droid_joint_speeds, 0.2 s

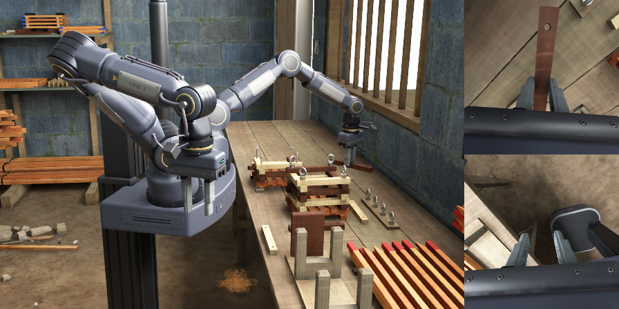R joints -43 -28 -66 113 -46 76 88, 241 -466 283, 0 0 -100, -99 16 0, 38. L joints 33 50 -3 60 -17 59 -58, 514 535 115, 0 0 -100, -50 -87 0, 21. Torso joints 569. Base. Camera 569 -1402 670, -25 93 -27, 97 26 -1

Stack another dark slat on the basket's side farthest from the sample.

[0.01, 0.00, 0.01, 0.00, 0.00, 0.00, 0.00, 0.66, -0.03, -0.32, -0.03, 0.21, 0.03, 0.11, 0.09, 1.00, 0.000, 0.000, 0.000, 0.00]
